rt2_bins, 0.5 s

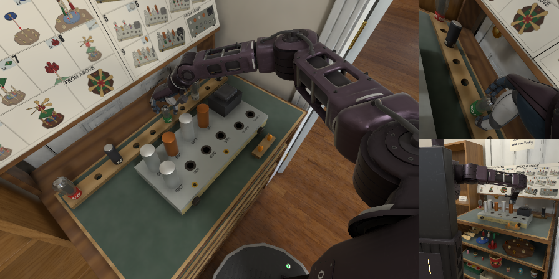R 542 -436 71, 0 1 -100, 99 12 0, 48, tips 12 9 104, 20 69 106, 5 70 105, -8 34 55, -18 32 50. Base. Camera 255 -15 614, 17 -54 -83, -96 -29 -1

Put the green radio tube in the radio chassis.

0 128 128 128 128 128 128 162 128 135 128 128 119 128 129 120 128 128 128 128 128 128 128 128 128 128
